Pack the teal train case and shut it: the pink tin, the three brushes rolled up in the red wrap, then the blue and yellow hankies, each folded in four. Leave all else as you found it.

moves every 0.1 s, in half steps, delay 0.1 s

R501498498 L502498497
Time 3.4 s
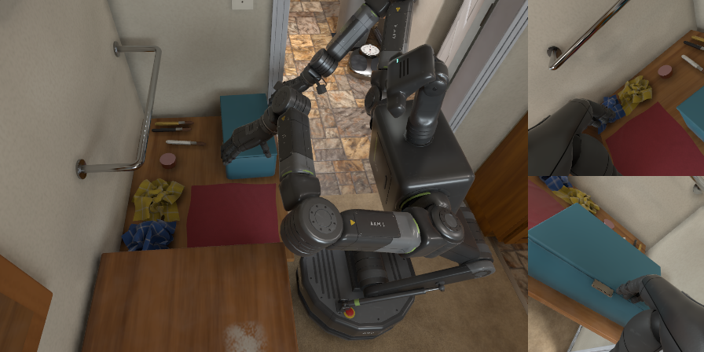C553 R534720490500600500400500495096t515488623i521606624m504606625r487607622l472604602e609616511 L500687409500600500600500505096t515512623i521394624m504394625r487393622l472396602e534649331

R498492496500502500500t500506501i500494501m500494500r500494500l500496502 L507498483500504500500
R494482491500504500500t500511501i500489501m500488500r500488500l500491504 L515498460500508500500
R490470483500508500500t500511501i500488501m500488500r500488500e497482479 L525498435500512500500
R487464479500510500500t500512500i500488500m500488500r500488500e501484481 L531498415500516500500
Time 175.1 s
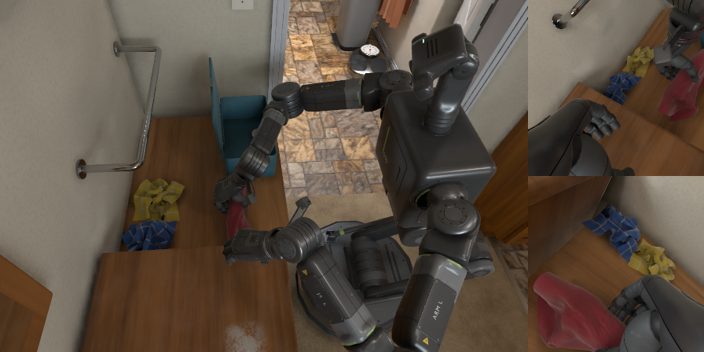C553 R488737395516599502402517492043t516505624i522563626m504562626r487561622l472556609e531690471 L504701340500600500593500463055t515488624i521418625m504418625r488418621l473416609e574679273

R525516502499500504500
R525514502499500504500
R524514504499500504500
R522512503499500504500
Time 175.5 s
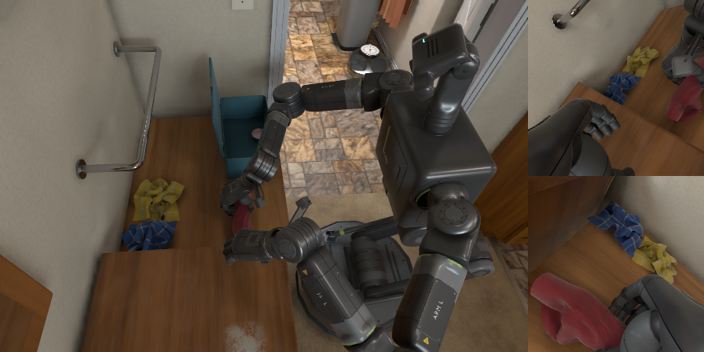C553 R493741395514599501401514491043t516505624i522563626m504562626r487561622l472556609e532692473 L504701340500600500593500463055t515488624i521418625m504418625r488418621l473416609e574679273

R522512503498500506500
R525512502500500507500
R525512502500500507500
R524512504498500506500
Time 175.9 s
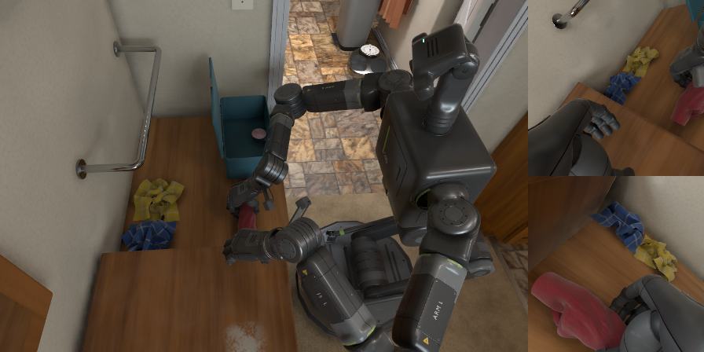C553 R497744395509600501401509491043t516505624i522563626m504562626r487561622l472556609e534695475 L504701340500600500593500463055t515488624i521418625m504418625r488418621l473416609e574679273

R524512504499500504500
R522510503501500506500
R523510501501500506500
R523510501499500504500
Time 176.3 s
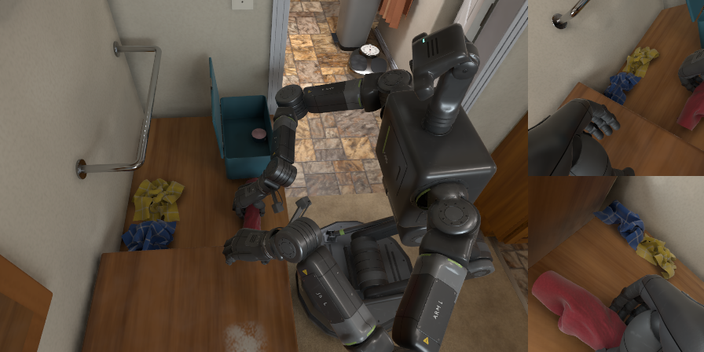C553 R501747395505600501400505491043t516505624i522563626m504562626r487561622l472556609e536697476 L504701340500600500593500463055t515488624i521418625m504418625r488418621l473416609e574679273

R525510502499500504500
R525510502499500504500e504506505
R522510503e502504504
R518508502499500502500
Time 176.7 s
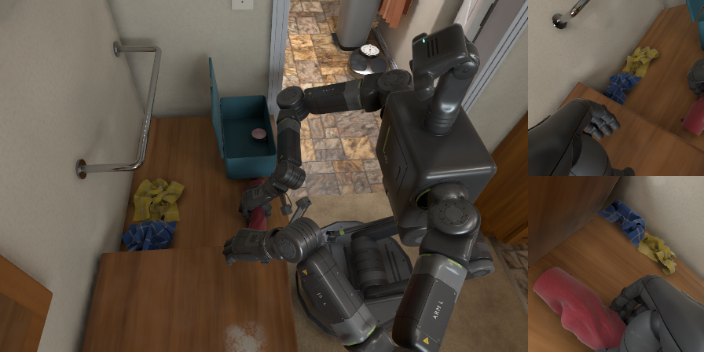C553 R506750396502600500400502491043t516505624i522563626m504562626r487561622l472556609e537700477 L504701340500600500593500463055t515488624i521418625m504418625r488418621l473416609e574679273

R515506503501500503500
hold
hold
R502498501
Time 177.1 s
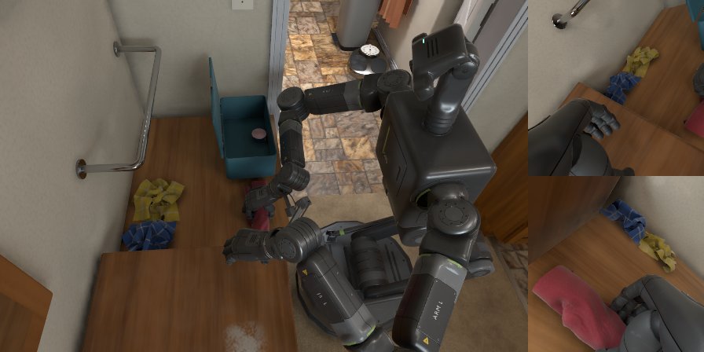C553 R508751396500600501400500491043t517505624i522563626m504562626r487561622l472556609e537701477 L504701340500600500593500463055t515488624i521418625m504418625r488418621l473416609e574679273

hold
hold
hold
hold
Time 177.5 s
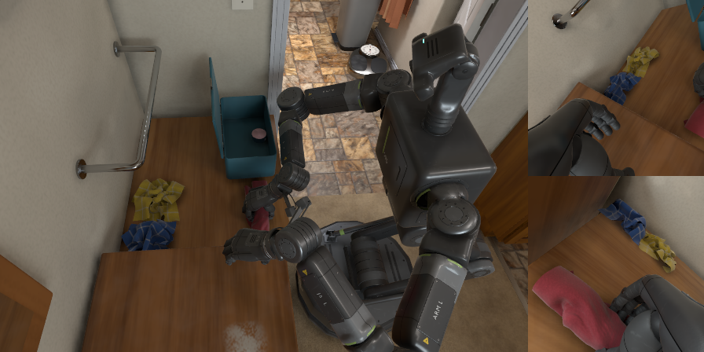C553 R508751396500600501400500491043t517505624i522563626m504562626r487561622l472556609e537701477 L504701340500600500593500463055t515488624i521418625m504418625r488418621l473416609e574679273

hold
hold
hold
hold
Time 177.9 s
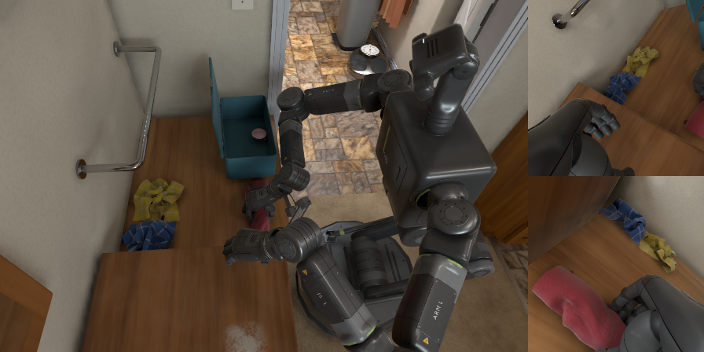C553 R508751396500600501400501491043t517505624i522563626m504562626r487561622l472556609e537701477 L504701340500600500593500463055t515488624i521418625m504418625r488418621l473416609e574679273

hold
hold
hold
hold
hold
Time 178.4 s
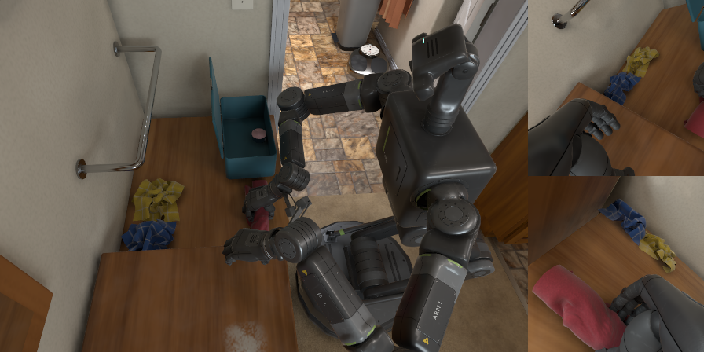C553 R508751396500600501400501491043t517505624i522563626m504562626r487561622l472556609e537701477 L504701340500600500593500463055t515488624i521418625m504418625r488418621l473416609e574679273

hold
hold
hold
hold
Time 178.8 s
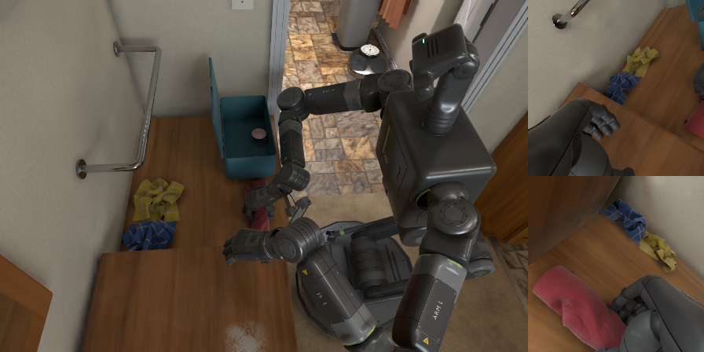C553 R508751396500600501400501491043t517505624i522563626m504562626r487561622l472556609e537701477 L504701340500600500593500463055t515488624i521418625m504418625r488418621l473416609e574679273

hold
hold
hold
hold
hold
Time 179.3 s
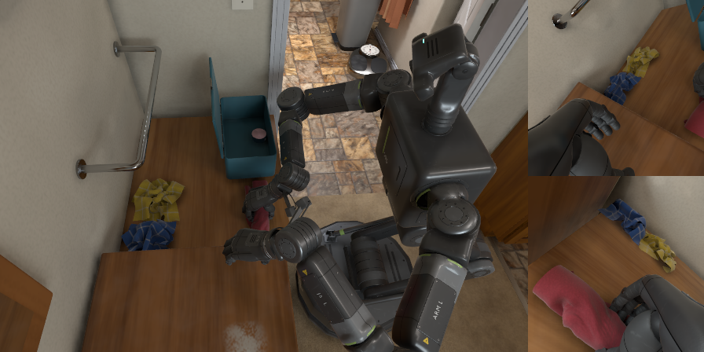C553 R508751396500600501400501491043t517505624i522563626m504562626r487561622l472556609e537701477 L504701340500600500593500463055t515488624i521418625m504418625r488418621l473416609e574679273

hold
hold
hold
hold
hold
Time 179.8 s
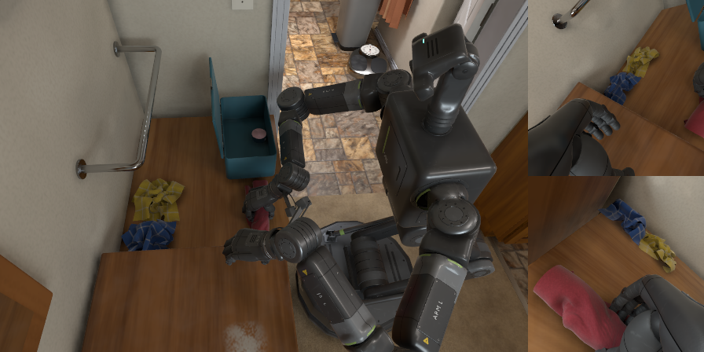C553 R508751396500600501400501491043t517505624i522563626m504562626r487561622l472556609e537701477 L504701340500600500593500463055t515488624i521418625m504418625r488418621l473416609e574679273

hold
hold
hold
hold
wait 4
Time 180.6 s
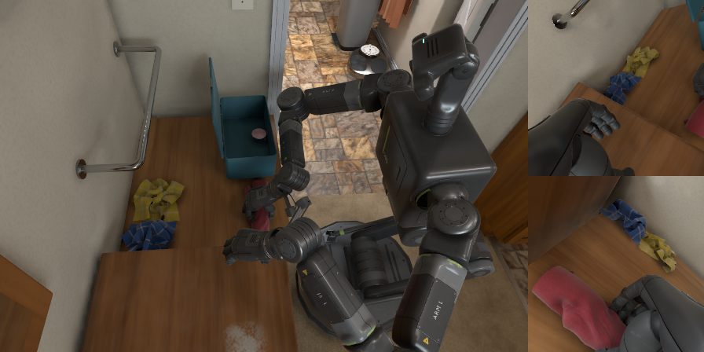C553 R508751396500600501400501491043t517505624i522563626m504562626r487560622l472556609e537701477 L504701340500600500593500463055t515488624i521418625m504418625r488418621l473416609e574679273

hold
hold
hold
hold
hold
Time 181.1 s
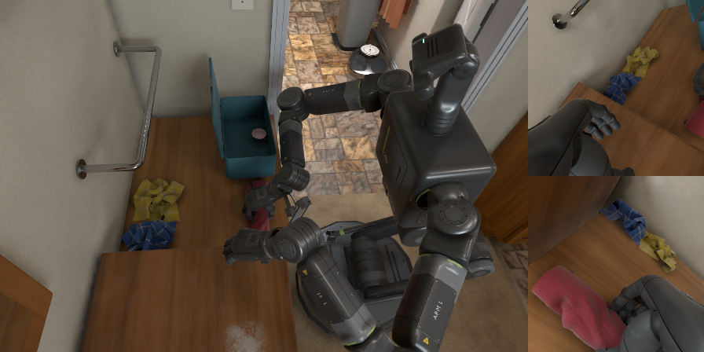C553 R508751396500600501400501491043t517505624i522563626m504562626r487560622l472556609e537701477 L504701340500600500593500463055t515488624i521418625m504418625r488418621l473416609e574679273

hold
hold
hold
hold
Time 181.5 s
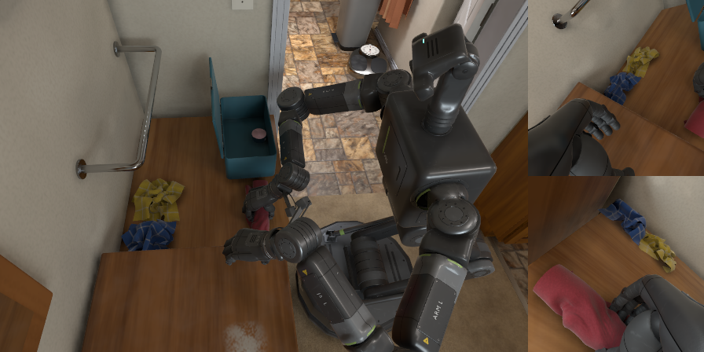C553 R508751396500600501400501491043t517505624i522563626m504562626r487560622l472556609e537701477 L504701340500600500593500463055t515488624i521418625m504418625r488418621l473416609e574679273

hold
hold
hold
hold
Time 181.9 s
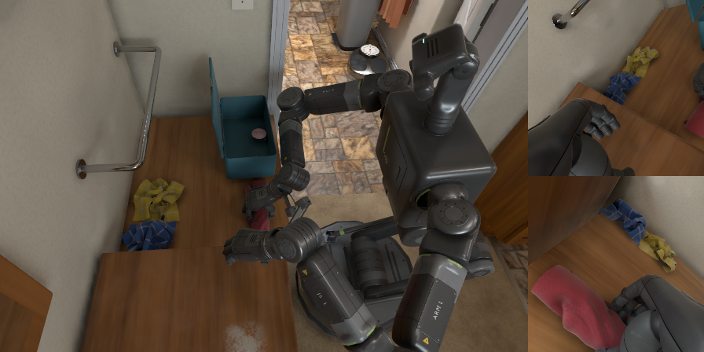C553 R508751396500600501400500491043t517505624i522563626m504562626r487560622l472556609e537701477 L504701340500600500593500463055t515488624i521418625m504418625r488418621l473416609e574679273

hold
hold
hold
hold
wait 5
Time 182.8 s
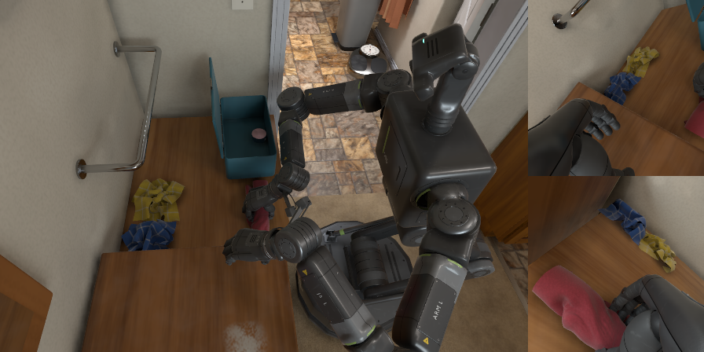C553 R508751396500600501400501491043t517505624i522563626m504562626r487560622l472556609e537701477 L504701340500600500593500463055t515488624i521418625m504418625r488418621l473416609e574679273

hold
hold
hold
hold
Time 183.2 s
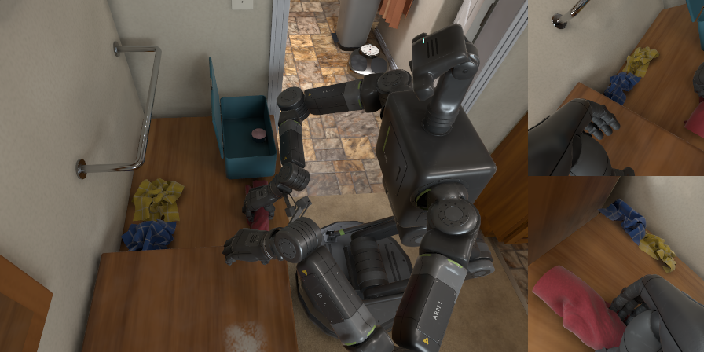C553 R508751396500600501400501491043t517505624i522563626m504562626r487560622l472556609e537701477 L504701340500600500593500463055t515488624i521418625m504418625r488418621l473416609e574679273

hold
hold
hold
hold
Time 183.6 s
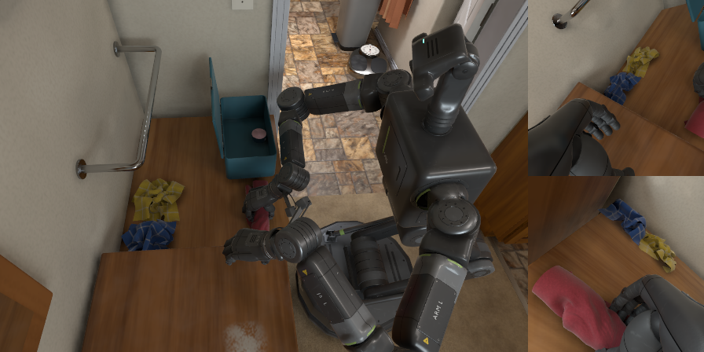C553 R508751396500600501400501491043t517505624i522563626m504562626r487560622l472556609e537701477 L504701340500600500593500463055t515488624i521418625m504418625r488418621l473416609e574679273

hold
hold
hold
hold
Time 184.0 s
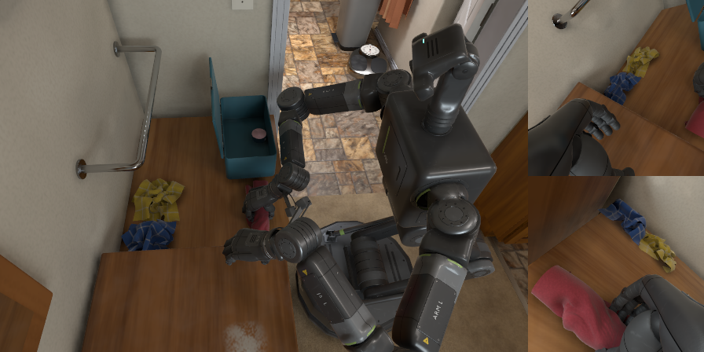C553 R508751396500600501400501491043t517505624i522563626m504562626r487560622l472556609e537701477 L504701340500600500593500463055t515488624i521418625m504418625r488418621l473416609e574679273

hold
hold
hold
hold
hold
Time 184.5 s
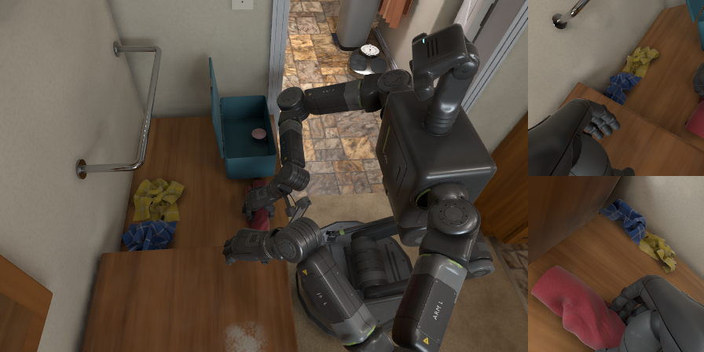C553 R508751396500600501400501491043t517505624i522563626m504562626r487560622l472556609e537701477 L504701340500600500593500463055t515488624i521418625m504418625r488418621l473416609e574679273

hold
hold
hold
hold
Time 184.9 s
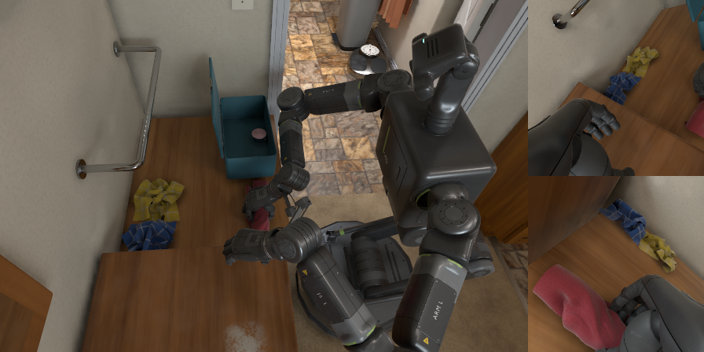C553 R508751396500600501400501491043t517505624i522563626m504562626r487560622l472556609e537701477 L504701340500600500593500463055t515488624i521418625m504418625r488418621l473416609e574679273

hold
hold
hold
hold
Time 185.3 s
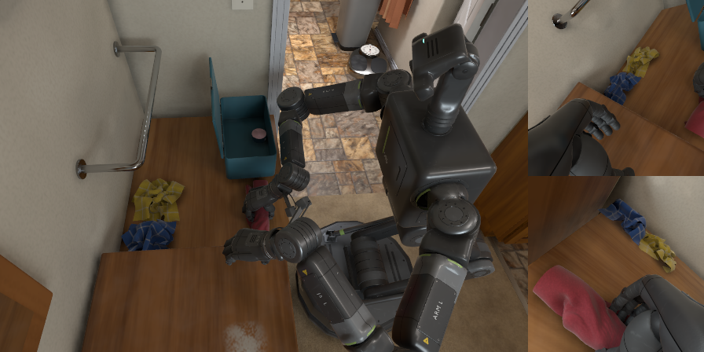C553 R508751396500600501400501491043t517505624i522563626m504562626r487560622l472556609e537701477 L504701340500600500593500463055t515488624i521418625m504418625r488418621l473416609e574679273

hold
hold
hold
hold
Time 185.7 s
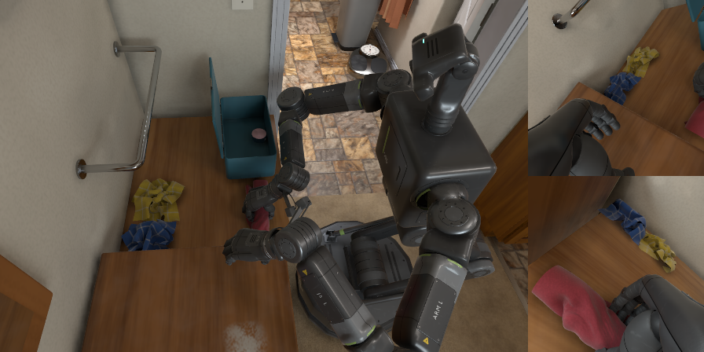C553 R508751396500600501400501491043t517505624i522563626m504562626r487560622l472556609e537701477 L504701340500600500593500463055t515488624i521418625m504418625r488418621l473416609e574679273

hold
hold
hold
Rt499523498i499488496
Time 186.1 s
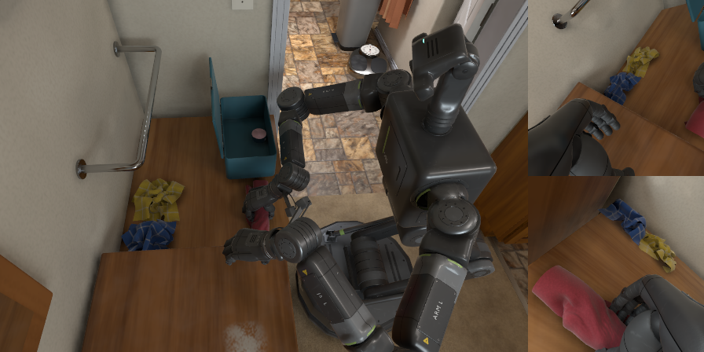C553 R508751396500600501400501491043t517505624i522563626m504562626r487560622l472556609e537701477 L504701340500600500593500463055t515488624i521418625m504418625r488418621l473416609e574679273

R506498502t499521498i499492497m501497498r500501500l500503501
R509498504t499512500i499506500m500508500r500512501l497516503
R509500504t499504500i500519500m500521500r499518501l499523502
Rt499499500m500517499r499522500l499526500
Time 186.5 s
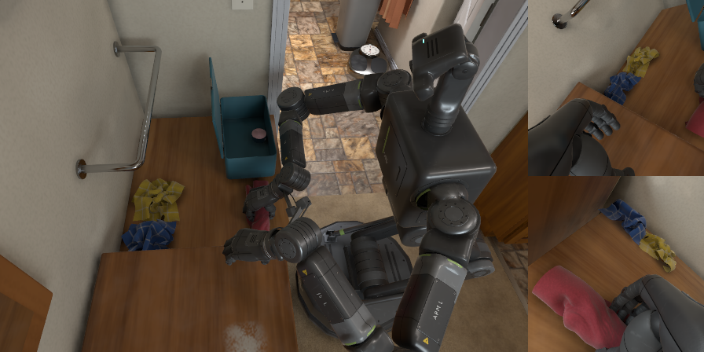C553 R509751396500600501400500491044t516507624i521566626m504565626r487564622l471561610e538701477 L504701340500600500593500463055t515488624i521418625m504418625r488418621l473416609e574679273

Rt499496500i500518498m500515498r501515499l502518498
Ri500509499m500509499r501510499l502511497
Rt500499500m500505500
hold
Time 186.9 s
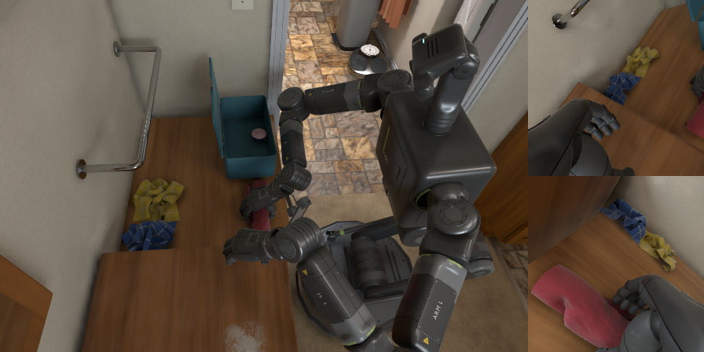C553 R510751396500600501400500491065t515506624i521587625m504585625r487585622l472587610e538701478 L504701340500600500593500463055t515488624i521418625m504418625r488418621l473416609e574679273

Ri500499500
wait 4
R502500504499502502500
R502502504
R504504505497502501500
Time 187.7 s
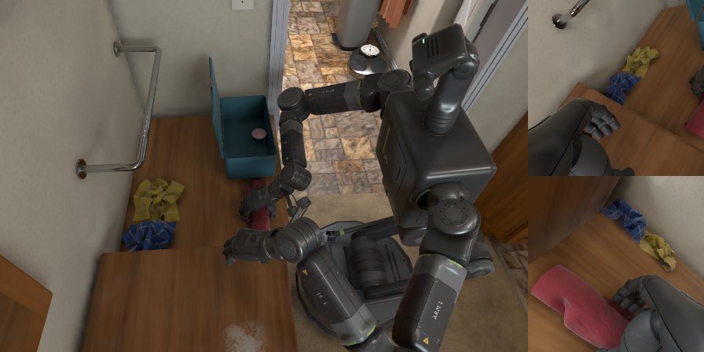C553 R510751396500600500400500492066t515506624i521587625m504587626r487587622l473586610e538701478 L504701340500600500593500463055t515488624i521418625m504418625r488418621l473416609e574679273

R502502504
R502500504500502500500
hold
hold
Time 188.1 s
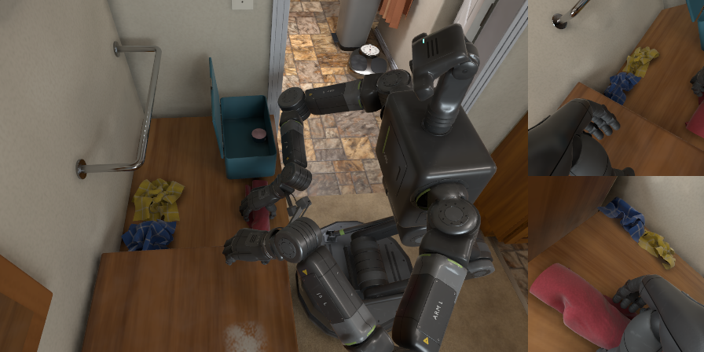C553 R510752397500600500400500493066t515506624i521587625m504587626r487587622l473586610e538702478 L504701340500600500593500463055t515488624i521418625m504418625r488418621l473416609e574679273

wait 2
R502500501
R502502501
hold
R501502503
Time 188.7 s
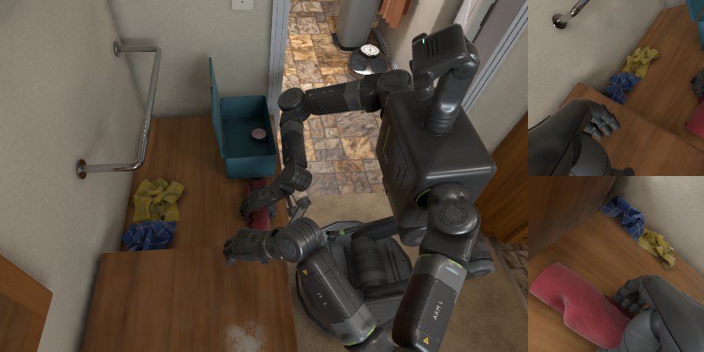C553 R510752397500600500400500493066t515506624i521587625m504587626r487587622l473586610e538702478 L504701340500600500593500463055t515488624i521418625m504418625r488418621l473416609e574679273

hold
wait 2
R502502501t500505500i500495500m500495500r500496500l499500499
Rl499500499
R502500501t500505500i500495500m500495500r500496500l499500499
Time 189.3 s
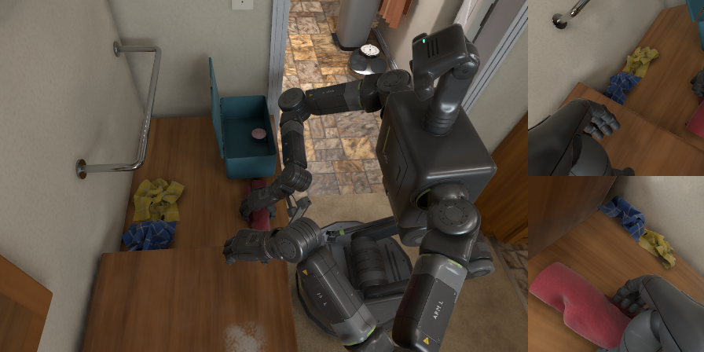C553 R510753397499600500400499493065t515507624i521586625m504587625r487587622l473585610e539702478 L504701339500600500593500463055t515488624i521418625m504418625r488418621l473416609e574679273

Rt500505500i500495500m500495500r500495500l499502498
Ri500495500m500495500r500495500
Rt500504500i500495500m500495500r500495500l500503498
Rt500504500i500495500m500495500r500495500l500506499
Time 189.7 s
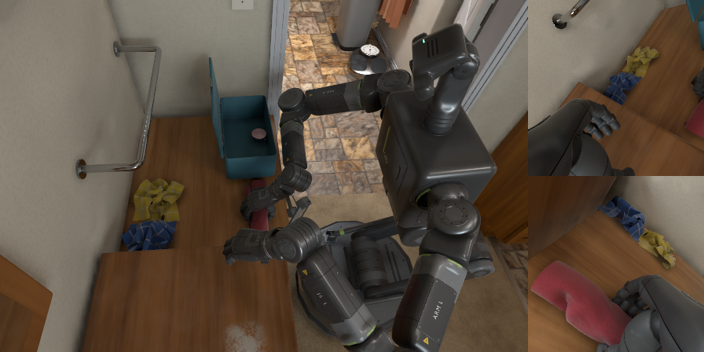C553 R510753397500600500400500493053t515513624i521580625m504581625r487581622l473584610e538702478 L504701340500600500593500463055t515488624i521418625m504418625r488418621l473416609e574679273

Rt500504500i500495500m500495500r500494500
R503502502t500504500i500495500m500495500r500494500
Rt500504500i500495500m500495500r500494500
R503500502t500505500i500494500m500495500r500494499
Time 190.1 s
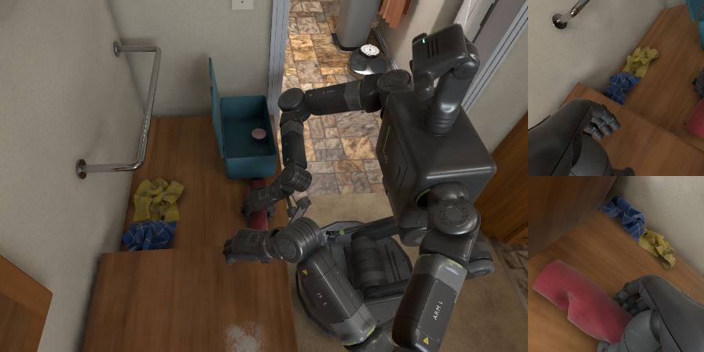C553 R510753397499600500400499493046t515515625i521576626m504575625r487575622l472590609e539702478 L504701340500600500593500463055t515488624i521418625m504418625r488418621l473416609e574679273

Rt499500500i500494500m500495500r500493499
Ri500494500m500495500r500494499
Ri500494500m500495500r500495500
Ri500494500m500495500r500495500
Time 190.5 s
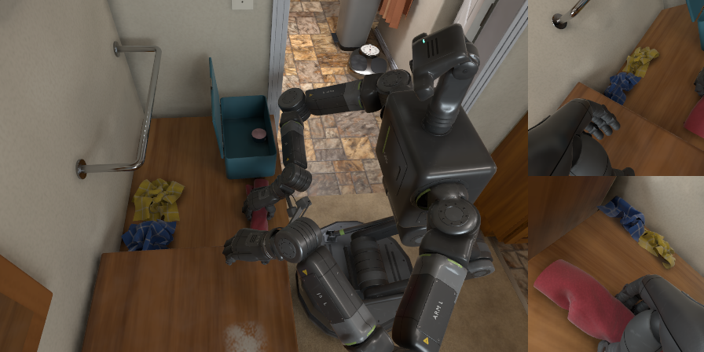C553 R510753397499600500400499493040t515515625i521571626m504569625r487568621l472590609e539702478 L504701340500600500593500463055t515488624i521418625m504418625r488418621l473416609e574679273

Ri500493500m500495500r500495500
Ri500493500m500495500r500495500
Ri500493500m500495500r500495500
Ri500492499m500495500r500495500
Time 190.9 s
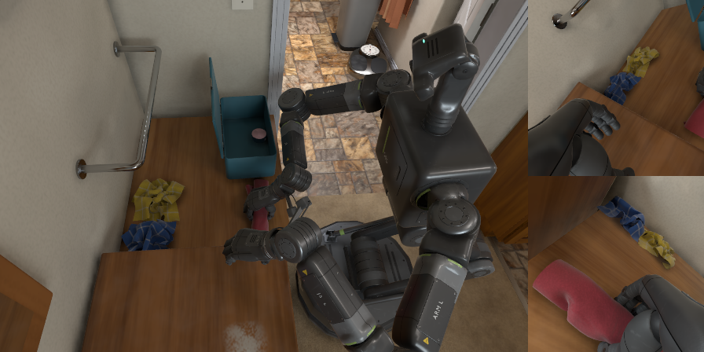C553 R510753397499600500400499493035t515514625i521564626m504563625r487562622l472590609e539702478 L504701340500600500593500463055t515488624i521418625m504418625r488418621l473416609e574679273

Ri500492499m500495500r500495500
R502500501i500492499m500495500r500495500
Rm500495500r500495500
Ri500494500m500495500r500494500
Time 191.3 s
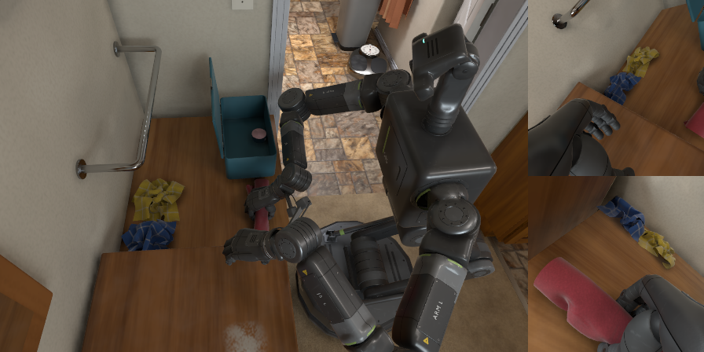C553 R510753397500600500400500493029t515513625i521556626m504557625r487557622l472590609e539702478 L504701340500600500593500463055t515488624i521418625m504418625r488418621l473416609e574679273

Ri500494500m500495500r500494500
Ri500493499m500494500r500493499
R503502502i500496499m500494500r500494499
Rt501507500i499495499m500499500l500499500
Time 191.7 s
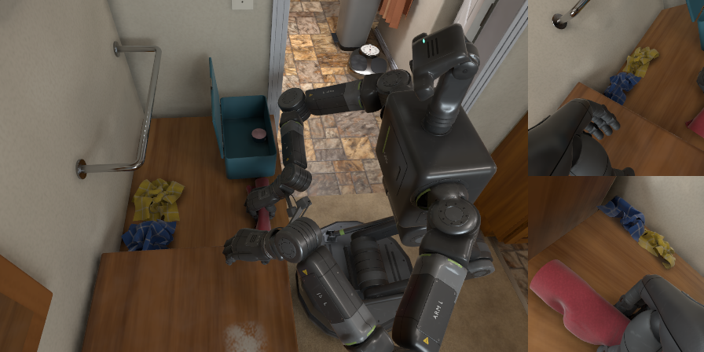C553 R510753397500600500400500493028t514509625i522552626m504551626r487552623l472590609e538702478 L504701340500600500593500463055t515488624i521418625m504418625r488418621l473416609e574679273

R503500502t501514499i499493498m500500499
Rt501521498i499490496m500499498l500498500
Rt501524497i499489496m500497498
Rt501519497i499491496m500496499l500498500
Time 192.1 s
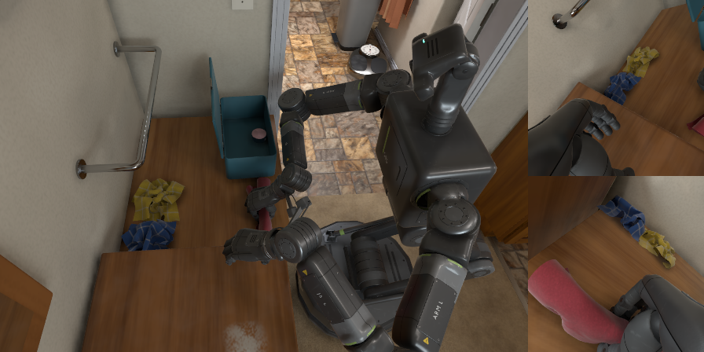C553 R510753397500600500400500493017t515516624i521548625m504549624r487548622l472588609e539703478 L504701340500600500593500463055t515488624i521418625m504418625r488418621l473416609e574679273

R499500502m501495499
Rt501515497m501495499l500498500
hold
R502500501m500496499l500498500
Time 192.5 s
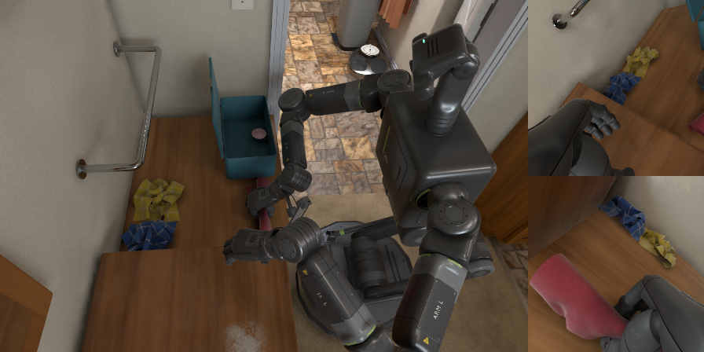C553 R510753397500600500400500493008t515523624i522546624m505546624r487548622l472586609e539703478 L504701340500600500593500463055t515488624i521418625m504418625r488418621l473416609e574679273

hold
Rl500498500
Rt501514497
R502502501l500498500
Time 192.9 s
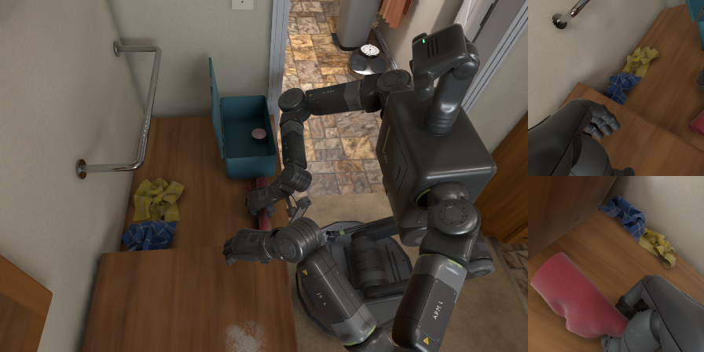C553 R510753397500600500400500493006t515524624i522546624m504544624r487548622l472584609e539703478 L504701339500600500593500463055t515488624i521418625m504418625r488418621l473416609e574679273

hold
Rl500498500
hold
Rt501513497l500498500
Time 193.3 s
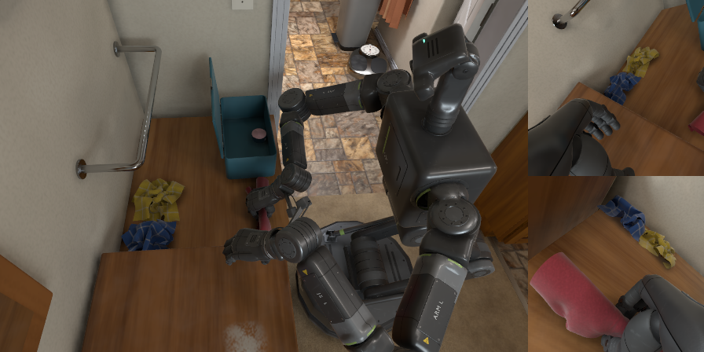C553 R510753397500600500400500493005t515525623i522545624m504544624r487548622l472582609e539703478 L504701340500600500593500463055t515488624i521418625m504418625r488418621l473416609e574679273

hold
Rl500498500
R503500502
Rt501513497l500498500
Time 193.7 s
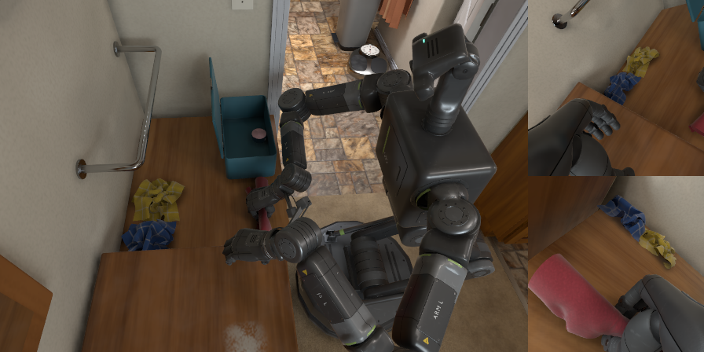C553 R510753397500600500400500493005t515525623i522545624m504544624r487548622l472580609e539703478 L504701340500600500593500463055t515488624i521418625m504418625r488418621l473416609e574679273

hold
Rl500498500
hold
Rt501513497l501498500
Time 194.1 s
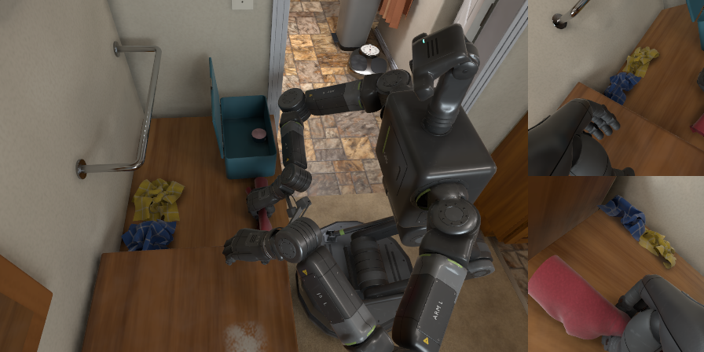C553 R510753397500600500400500493003t515526623i522545624m504544624r487548622l472578609e539703478 L504701340500600500593500463055t515488624i521418625m504418625r488418621l473416609e574679273

hold
R502498501l500498500
R502496501
R500492500
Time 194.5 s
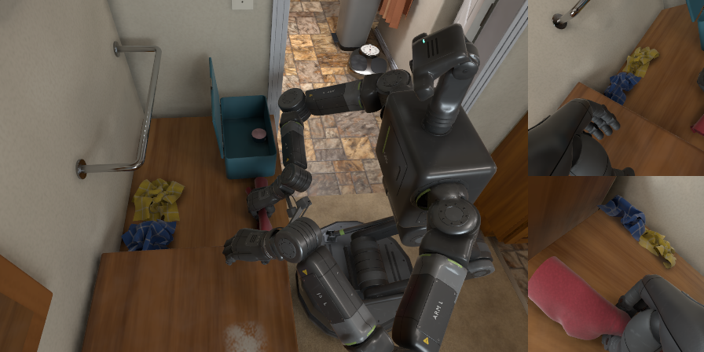C553 R510753397500600500400500493003t515527623i522545624m504544624r487548622l473576609e539703478 L504701340500600500593500463055t515488624i521418625m504418625r488418621l473416609e574679273

R500488500l500499500
R500484500
R501480503l500499500
R499478502l500499500
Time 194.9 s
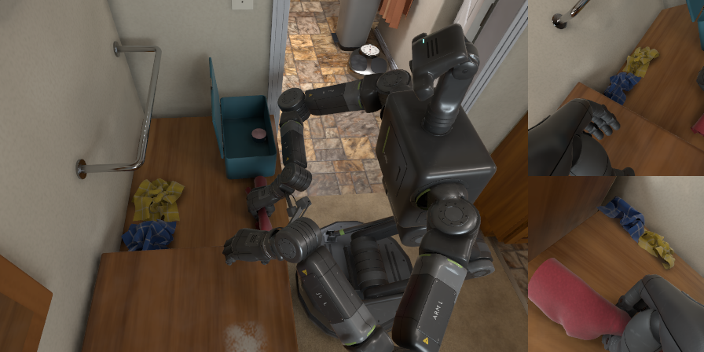C553 R510751396500600500400500493003t515527623i522546624m504544624r487548622l472574609e538702478 L504701340500600500593500463055t515488624i521418625m504418625r488418621l473416609e574679273

R499474502
R500470500l500499500
R499464502l500499500
R496458502500498500500
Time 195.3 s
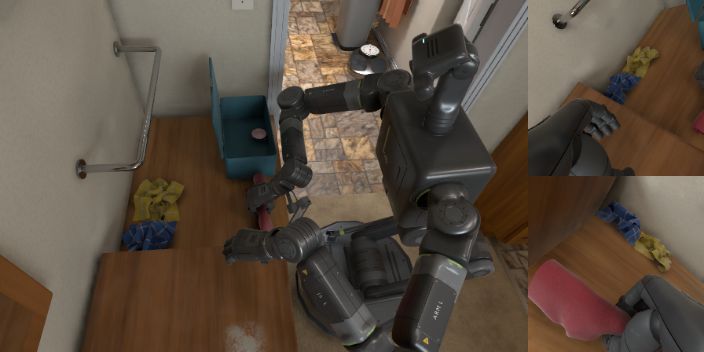C553 R509747396500600500400500493003t515527623i522546624m504544624r487548622l472573609e537700478 L504701340500600500593500463055t515488624i521418625m504418625r488418621l473416609e574679273

R496454502l501499500
R496452502e487472501
R497456501500498500500
R498458503l500499500
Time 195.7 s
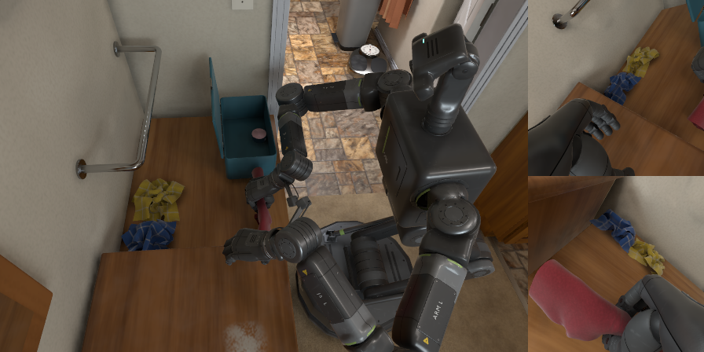C553 R508738396500600500400500493003t515527623i522546624m504544624r487548622l473572609e535696478 L504701340500600500593500463055t515488624i521418625m504418625r488418621l473416609e574679273

R501472503
hold
Rl500499500
R501498503
